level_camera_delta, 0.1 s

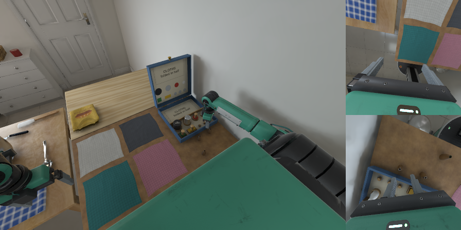R 234 695 532, 14 99 -7, -44 0 -90, 40. L -407 501 100, 0 100 1, 85 0 53, 110. Base. Head -31 49. Camera 1577, 0 75 66, 100 0 0

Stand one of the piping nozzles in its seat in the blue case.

R517515501500505499500 L500500500
